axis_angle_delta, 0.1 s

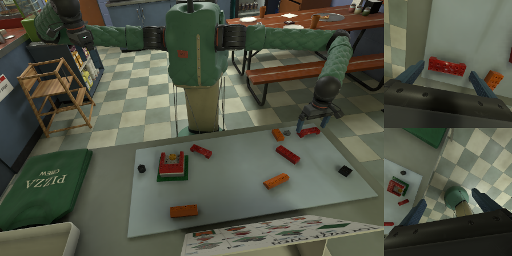R 576 -321 386, 0 0 -100, -52 -85 0, 110. L 506 621 52, 0 0 -100, 38 -93 0, 110. Base. Camera 1290 279 715, -72 -20 -66, -20 98 -8

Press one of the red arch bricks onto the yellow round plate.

right position: 0.0 0.0 0.0
left position: -0.1 0.3 -0.2; rotation: 0.99 0.13 0.01 0.2
base: 0.0 0.0 0.0
